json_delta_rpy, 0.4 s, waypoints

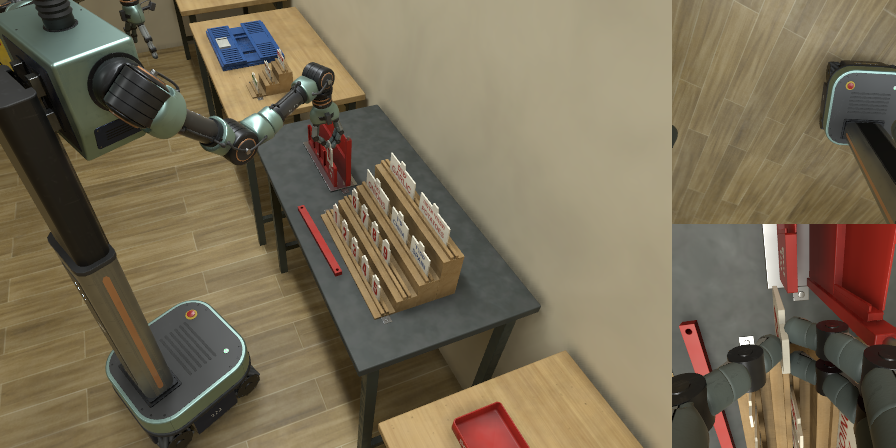R 628 -205 1024, 11 -5 -99, 91 -40 12, 0, tips 0 -8 145, 12 8 146, -12 8 146. L 418 478 1180, 0 0 -100, 0 -100 0, 126, tips 0 75 145, 12 -74 147, -12 -74 147. Base. Camera -277 -1146 1983, 50 50 -71, 71 -71 0

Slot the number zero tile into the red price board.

{"right": {"position": {"x": 54.6, "y": 67.0, "z": -15.1}, "rotation": {"roll": 0.2, "pitch": -0.3, "yaw": 0.0}, "thumb": {"thumb_x": 0.0, "thumb_y": 8.0, "thumb_z": -3.7}, "index": {"index_x": 0.0, "index_y": -6.7, "index_z": -2.8}, "middle": {"middle_x": 0.0, "middle_y": -6.7, "middle_z": -2.8}}, "left": {"position": {"x": 0.3, "y": -0.2, "z": 0.0}}, "base": {"forward": -0.1, "left": -0.1, "turn_left": 0.0}}
